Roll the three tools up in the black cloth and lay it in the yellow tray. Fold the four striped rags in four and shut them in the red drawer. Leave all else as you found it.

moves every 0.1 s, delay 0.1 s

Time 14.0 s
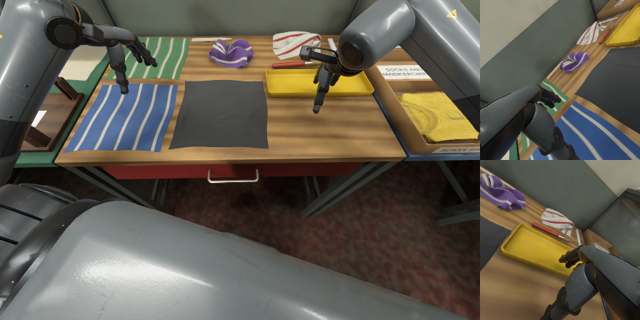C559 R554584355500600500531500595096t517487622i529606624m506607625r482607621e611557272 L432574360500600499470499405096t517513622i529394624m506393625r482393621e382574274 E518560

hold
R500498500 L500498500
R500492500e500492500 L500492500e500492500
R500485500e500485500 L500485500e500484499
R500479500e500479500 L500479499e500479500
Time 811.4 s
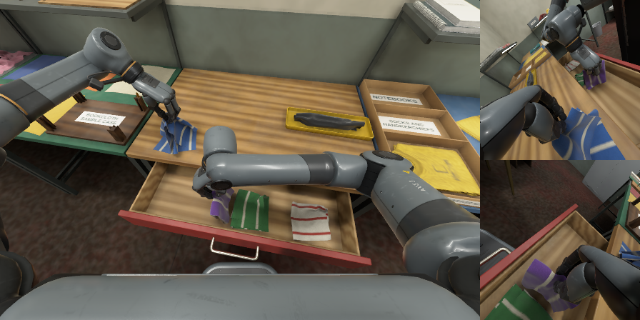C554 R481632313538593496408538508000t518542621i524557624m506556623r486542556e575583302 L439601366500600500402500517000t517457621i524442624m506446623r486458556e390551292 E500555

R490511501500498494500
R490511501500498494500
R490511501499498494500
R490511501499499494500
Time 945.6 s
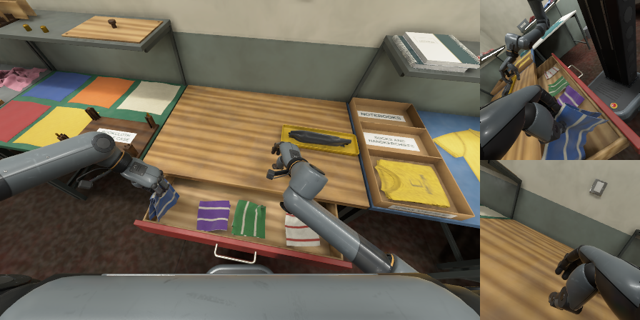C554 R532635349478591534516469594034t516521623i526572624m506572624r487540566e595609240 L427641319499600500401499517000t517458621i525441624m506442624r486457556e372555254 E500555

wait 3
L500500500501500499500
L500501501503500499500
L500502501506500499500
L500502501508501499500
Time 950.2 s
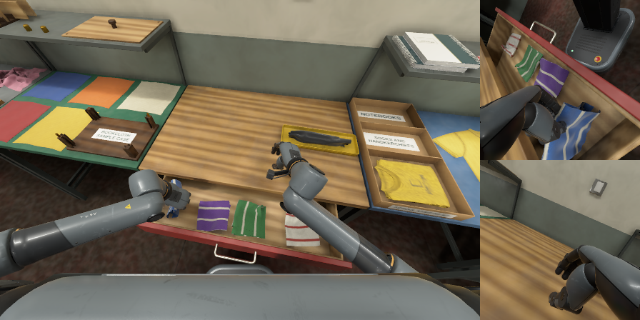C554 R532635349478591534516469594034t516521623i526572624m506572624r487540566e595609240 L437663320459582540415450515000t517458621i525441624m506442624r486457556e378578251 E500555

L507506499500500504500
L506506499501500505500
L506506499501500505500
L506506499500499504500
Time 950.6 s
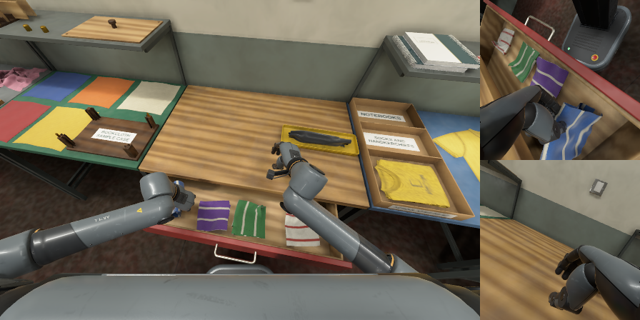C554 R532635349478591534516469594034t516521623i526572624m506572624r487540566e595609240 L440666320454579540418444515000t517458621i525441624m506442624r486457556e381584253 E500555

L506506499500499504500
L505505499501500504500
L504504499
L502504499500500501500
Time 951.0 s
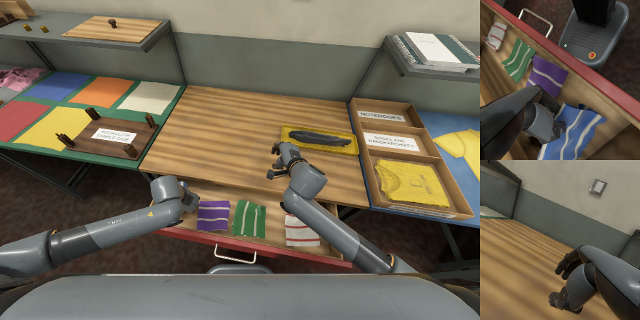C554 R532635349478591534516469594034t516521623i526572624m506572624r487540566e595609240 L442668319448575541422439514000t517458621i525441624m506442624r486457556e384588254 E500555

L501502500500500501500
hold
hold
hold
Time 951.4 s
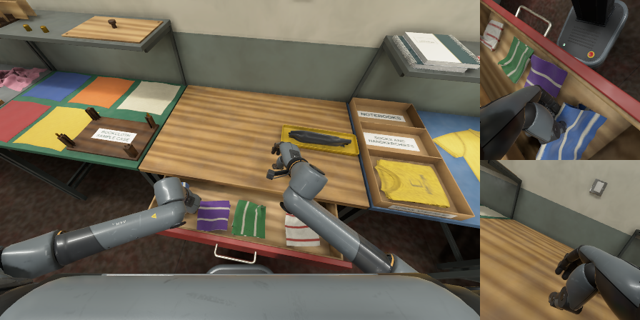C554 R532635349478591534516469594034t516521623i526572624m506572624r487540566e595609240 L443669319447575541423438514000t517458621i525441624m506442624r486457556e385589255 E500555

hold
L501501499
L502502499500500501500
L504503499499499502500
L505504499499499503500
L505505498500499504500
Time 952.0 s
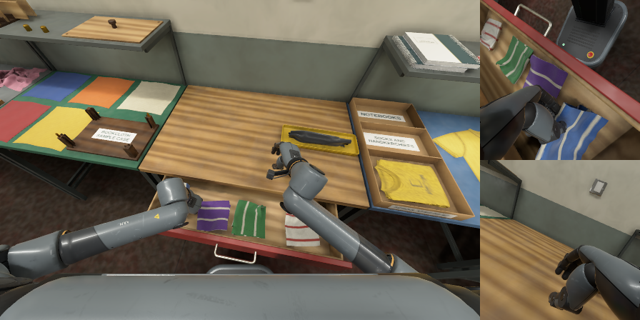C554 R532635349478591534516469594034t516521623i526572624m506572624r487540566e595609240 L444670319446574540424437514000t517458621i525441624m506442624r486457556e386591255 E500555

L505505498500499504500
L506505498500499504500
L505505498500499504500
L505505499500499504500
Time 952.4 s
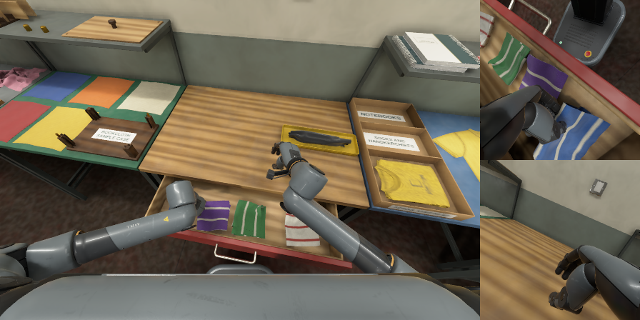C554 R532635349478591534516469594034t516521623i526572624m506572624r487540566e595609240 L446673318441570539428432513000t517458621i525441624m506442624r486457556e389594257 E500555

L505506499500499504500
L505506498500499505500
L505505498500499505500
L505506498499499504500
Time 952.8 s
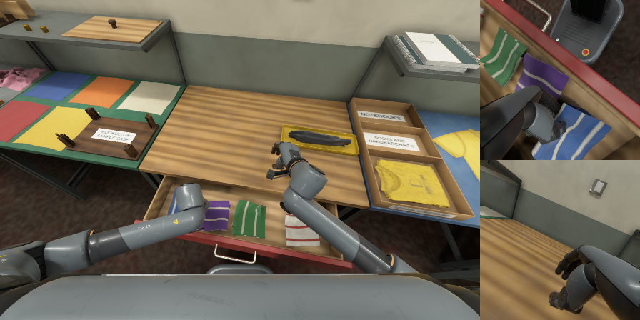C554 R532635349478591534516469594034t516521623i526572624m506572624r487540566e595609240 L448675317435566538432427512000t517458621i525441624m506442624r486457556e393598259 E500555

L504505498499499504500
L503504499500499504500
L502503499
L501502499500500501500
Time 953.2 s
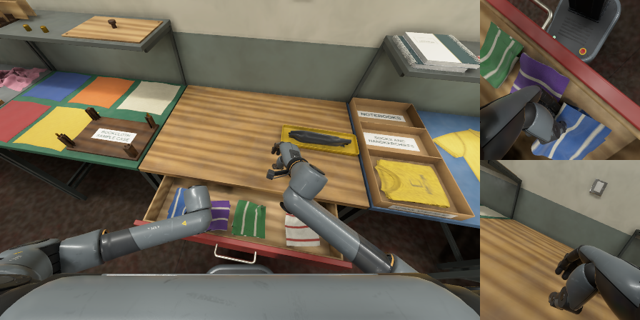C554 R532635349478591534516469594034t516521623i526572624m506572624r487540566e595609240 L449677317431562537437423511000t517458621i525441624m506442624r486457556e397601260 E500555

hold
L500500500
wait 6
Lt501489496i499508497
Lt501493498i500506498m500505498r500501503
L501499500t500502501i500501500m500501500r500501505
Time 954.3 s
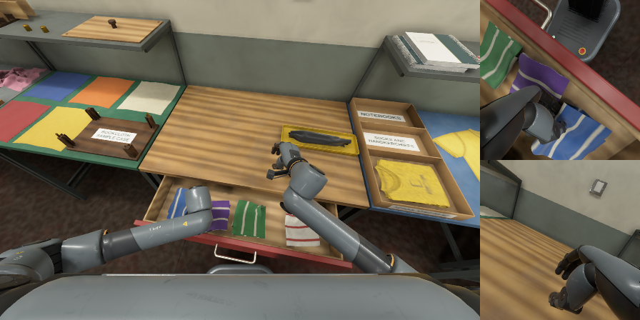C554 R532635349478591534516469594034t516521623i526572624m506572624r487540566e595609240 L449677317431562537437423511000t517458622i525441624m506442624r486457556e398601261 E500555

Lt499508502i500498501m500498501r500503507
L501499500t499510502i500497501m500496501r500502507
Lt500510501i500496500m500495501r500500506
L500499500t500505500m500497500r500499503
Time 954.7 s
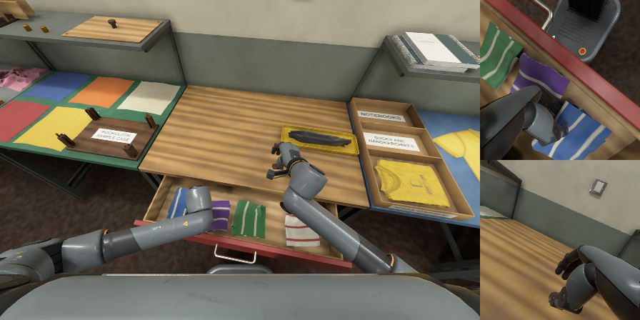C554 R532635349478591534516469594034t516521623i526572624m506572624r487540566e595609240 L450677317431562537437423511011t517466624i525439625m506439625r487460565e398601261 E500555

L500499500t500501500i500499500
Lt500501500i500498500m500498500
hold
L501499500t500502500i500498500m500498500
L502499499t500503500i500498500m500498500
L502499499i500498500m500498500
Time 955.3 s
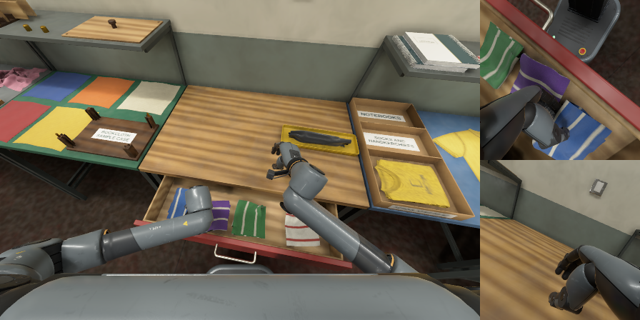C554 R532635349478591534516469594034t516521623i526572624m506572624r487540566e595609240 L450676317431562537437423511019t517470624i525435625m506436625r487459567e398601261 E500555

L502499499t500503500i500497500m500497500
L503498499
L504498499t500503500i500497500m500497500
L504498499
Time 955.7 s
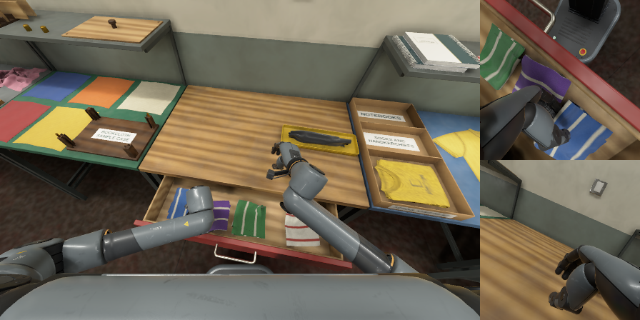C554 R532635349478591534516469594034t516521623i526572624m506572624r487540566e595609240 L451676316431562537437423511025t517474624i525432625m506433625r487459567e398602261 E500555

L505498499t500502500i500498500m500498500
L507497498t500502500m500498500
L508496498
L508496498500500499500
